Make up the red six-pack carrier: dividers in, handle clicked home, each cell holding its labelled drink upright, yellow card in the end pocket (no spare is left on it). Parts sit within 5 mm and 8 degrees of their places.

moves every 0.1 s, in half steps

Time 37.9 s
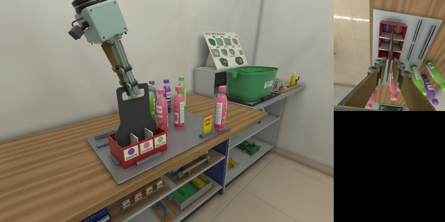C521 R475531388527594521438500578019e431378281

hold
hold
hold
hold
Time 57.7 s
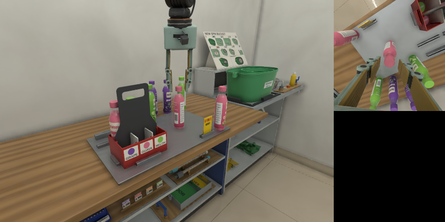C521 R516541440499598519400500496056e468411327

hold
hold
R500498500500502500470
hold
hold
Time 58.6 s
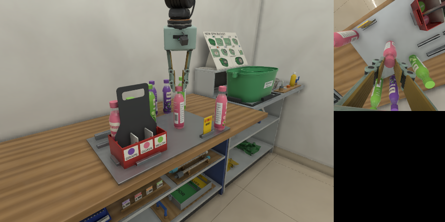C521 R516541440500598519400500497029e468411327

R500478500
R497454497500498500500
R485424488502492501500
R470410473502484501500
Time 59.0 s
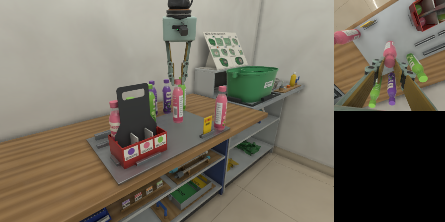C521 R514531439499598519400500494029e466408324

R450412455500474500500
R435424443500468500500
R426442437498464499500
R424450430498460501500
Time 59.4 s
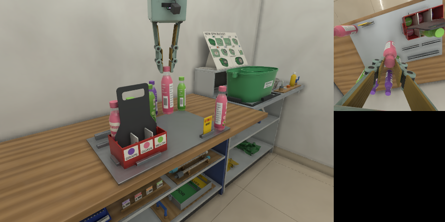C521 R503518429496598520403502474029e458396311

R424460430497460503500
R426470428497460503500
R432482430496462501500
R439496434496464501500
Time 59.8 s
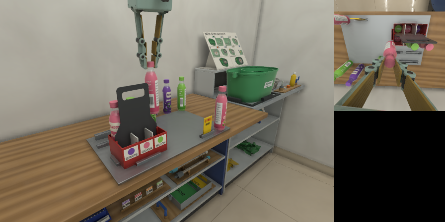C521 R486512413491598518416502446029e450387298

R458512449495474503500
R476524467497484503500
R492520485
hold
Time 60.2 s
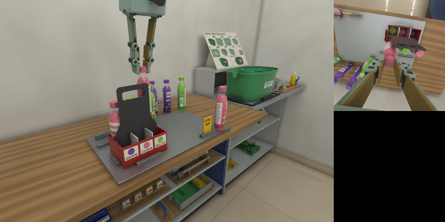C521 R482515407488598516422500438029e448385294

hold
R500500500
hold
hold
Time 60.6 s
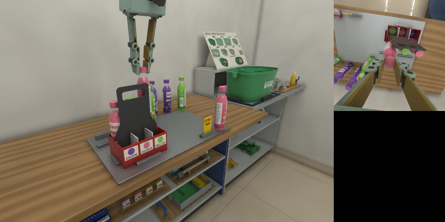C521 R482515407488598515422500438029e448385295

R504512493
R505530489
R503544490
R501550496
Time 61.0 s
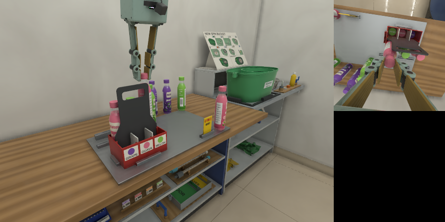C521 R482522405488598516422500438029e449386295

R499558498
R500566500498500499500
R500564500
R500556500
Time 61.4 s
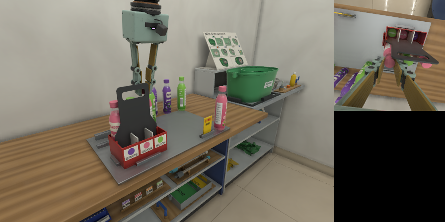C521 R482536405488598515422500438029e451389301

R501540498
R501524498
R501510498
R500504500500500500512
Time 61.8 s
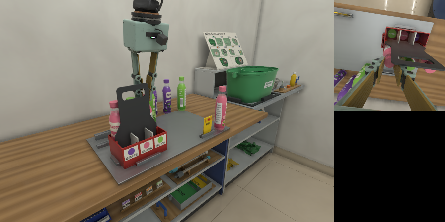C521 R482540405488598515422500438029e452390303

hold
hold
hold
hold
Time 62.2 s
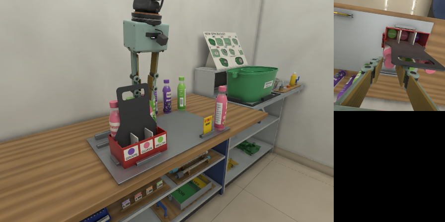C521 R482541405488598515422500438041e452391303

hold
hold
hold
R500480500
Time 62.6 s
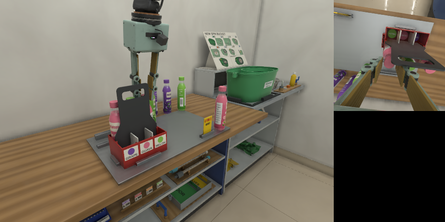C521 R482540405488598515422500438041e452391303

R499458502500500500515
R500438508500502500500
R499436520
R498444547502508501500
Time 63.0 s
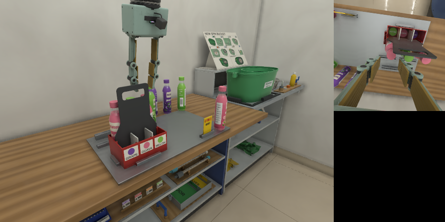C521 R482528408488598516421500439056e450388300

R498456576503512503500
R500472599505516503500
R500484610507516504500
R498492613509518505500
